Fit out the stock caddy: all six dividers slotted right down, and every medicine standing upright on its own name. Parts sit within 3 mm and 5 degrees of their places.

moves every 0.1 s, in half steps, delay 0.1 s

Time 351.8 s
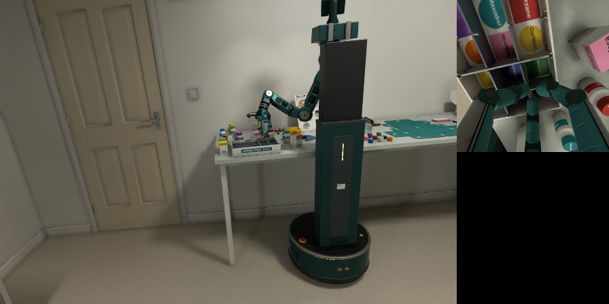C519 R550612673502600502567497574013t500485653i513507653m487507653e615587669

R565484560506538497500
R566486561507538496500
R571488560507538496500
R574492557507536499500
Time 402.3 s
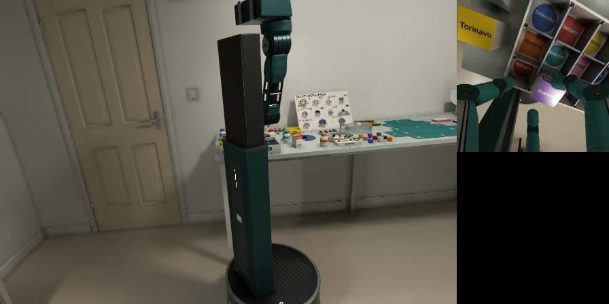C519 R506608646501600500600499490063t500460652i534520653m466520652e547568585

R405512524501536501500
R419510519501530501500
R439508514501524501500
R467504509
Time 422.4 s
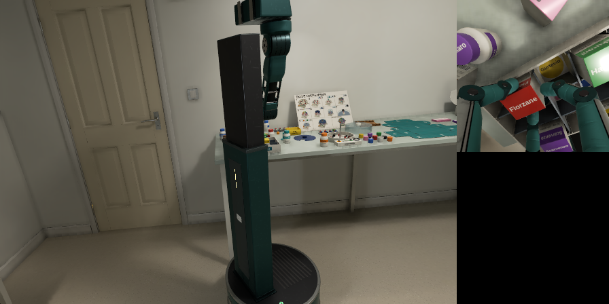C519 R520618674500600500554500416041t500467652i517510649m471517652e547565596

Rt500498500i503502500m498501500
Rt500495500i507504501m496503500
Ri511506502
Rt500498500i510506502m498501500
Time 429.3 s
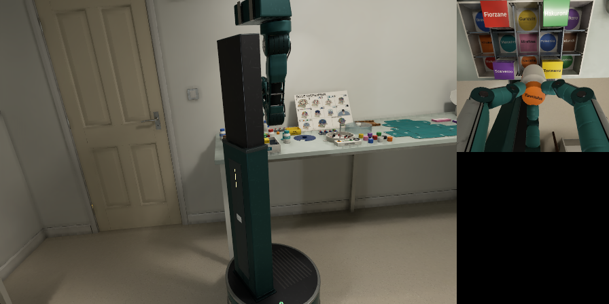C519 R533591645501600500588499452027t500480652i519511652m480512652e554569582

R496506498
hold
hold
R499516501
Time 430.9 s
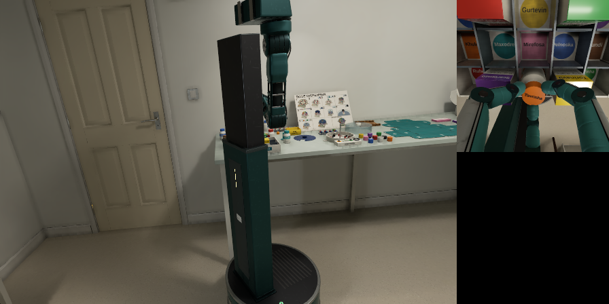C519 R531614645500600500589500454029t500479652i520512653m479512652e554571573

Rt500499500i501501500m499501500
Rt500498500i502501500m498501500
Rt500496500i503502500m497502500
Rt500497500
Rt500497500i501501500m499500500
R501488501
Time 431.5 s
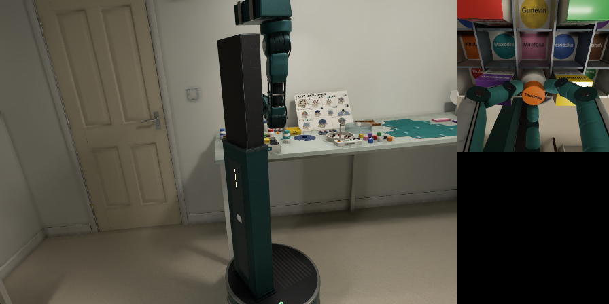C519 R532614645500600500589500454038t500474653i524514653m476514653e554571573

R501466504500498500500
R504452516500492500500
R509452530500486500500
R514468547500478500500t500495500i504502500m496502500
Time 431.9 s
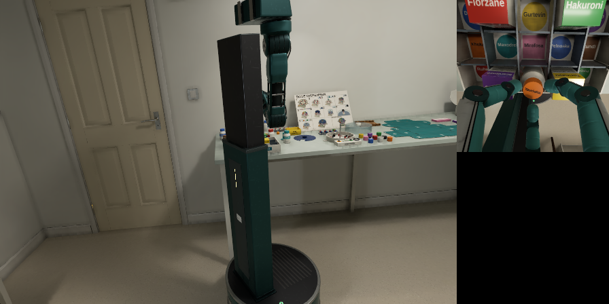C519 R532608647500600500590500457039t500473653i524514653m476514653e554570576

R517490561499470499500t500489500i509505500m491505500
R519506570499466499500t500488500i510506500m490506500
R519512573500464500500
R519512573501464501500
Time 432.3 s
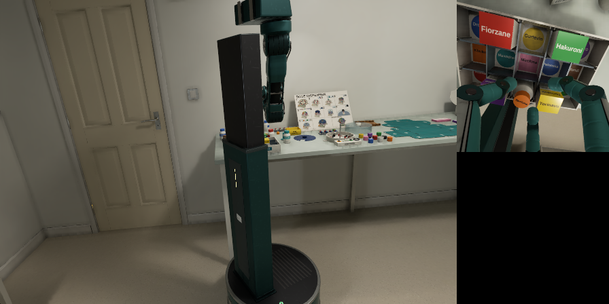C519 R535605659501600500597499476056t500463653i531518653m469518653e554567592

R521512571500464500500
R521512571500464500500
R521512571500464500500
R518512566500468500500
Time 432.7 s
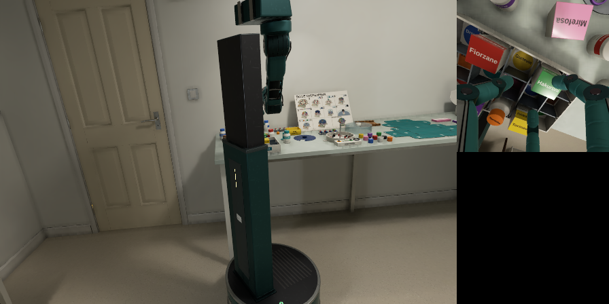C519 R539608675500600500600500503064t500460653i534520653m465520653e556558610

R514510553500474500500
R511506531501484499500
R504502510
hold
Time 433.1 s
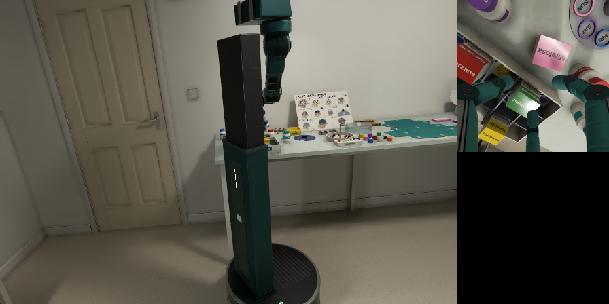C519 R542610686500600500598500522064t500460653i534520653m465520653e557546624

hold
hold
hold
B501500501
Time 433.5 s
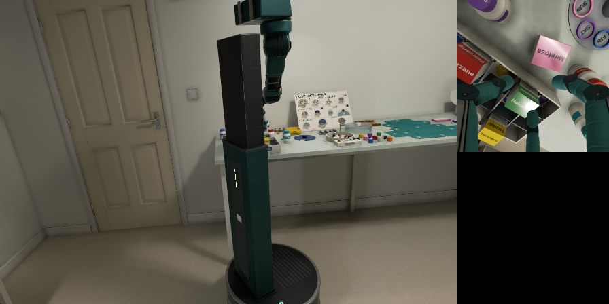C519 R542609686501600500597499522064t500460653i534520653m465520653e557546624

B509500510
R500500500 B524501525
B539501541
R507504507 B549502550
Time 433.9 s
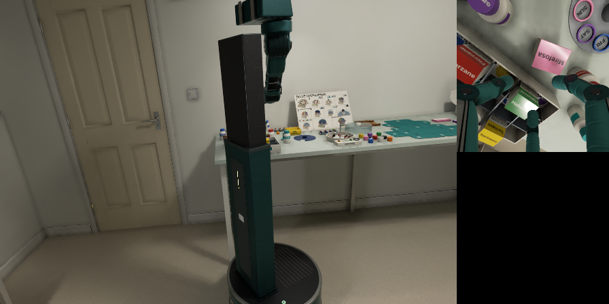C519 R541609688501600501597499526064t500460653i534520653m465520653e559546627

B550502552
R503502506499498501500 B544502546
B531501532
R490496493 B514500515
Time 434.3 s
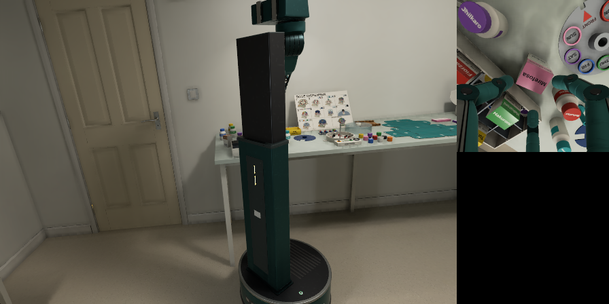C519 R540610699500600500592500540064t500460653i534520653m465520653e565546641

R493496490
hold
hold
hold
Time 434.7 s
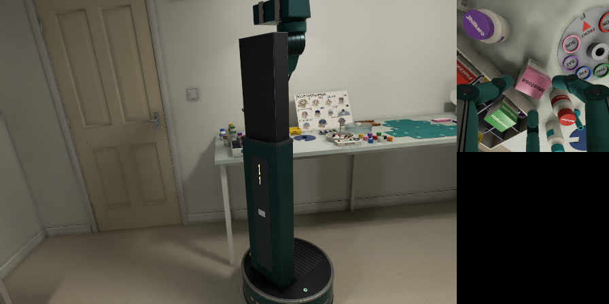C519 R538610700501600500590500543064t500460653i534520653m465520653e566546643

hold
hold
R499498499500502500500
hold
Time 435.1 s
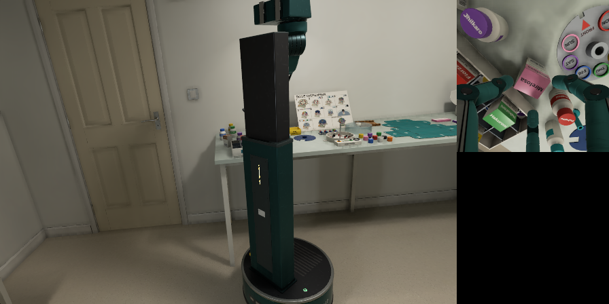C519 R539610701500600500591500543064t500460653i534520653m465520653e566546643

hold
R500516500
R500532503
R500542503
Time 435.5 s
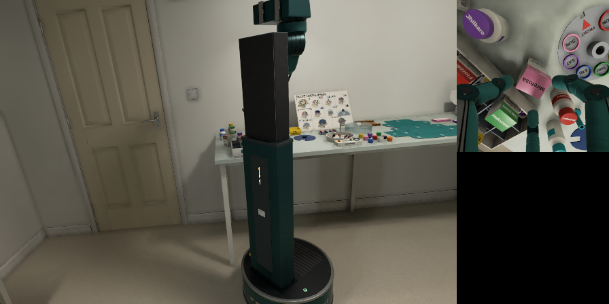C519 R539611700500600500591500542064t500460653i534520653m465520653e566546643

R500540500t500504500i497498500m503498500
R499528499t500506500i495497500m505497500
R499512499t500506500
R500504500t500506500i495497500m505497500
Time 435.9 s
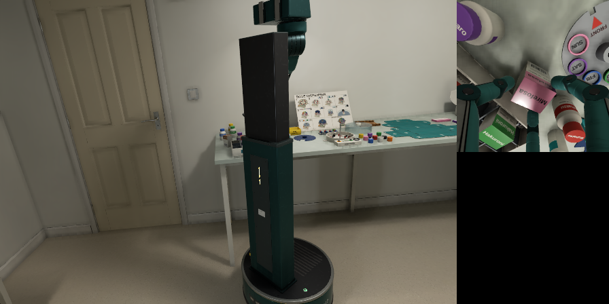C519 R538619700500600500591500542058t500463653i532519653m467519653e566543645

Rt500506500i495497500m505497500
Rt500506500i498499500m505497500
Rt500502499i497498499m503498499
Rt500505498i492495497m508496497
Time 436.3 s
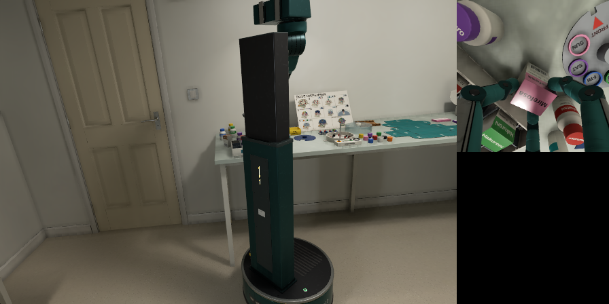C519 R538619700500600500591500542049t500469653i529517653m471517653e565543645

Rt500509497i486492495m512493495
R501494499t500510496i485492494m513492494
R504474499500502500500m513493495
R511450495500504500500t500509497
R527432482500514500500
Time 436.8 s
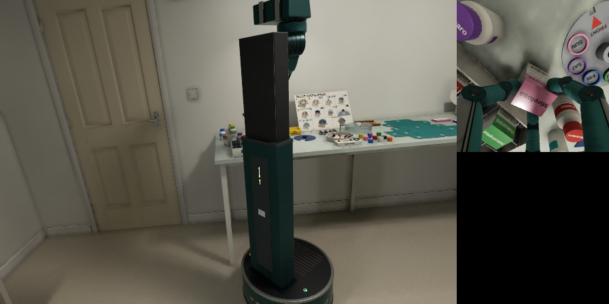C519 R539617700500600500591500541046t500470652i528516652m472516652e566545644

R545424471500522500500
R560432462500530500500
R570446458500536500500
R575460454499538501500
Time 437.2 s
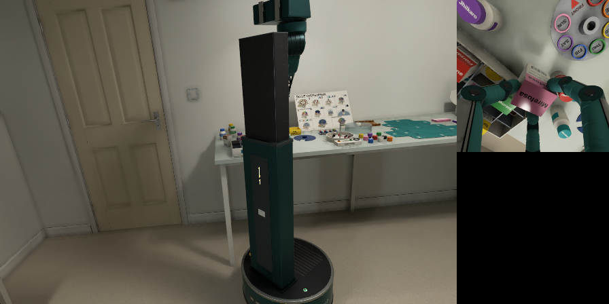C519 R548602695500600501596500527046t500470652i528516652m472516652e571554635

R575470454497540500500
R575476454499540499500
R573482455499538499500
R575486454499538499500
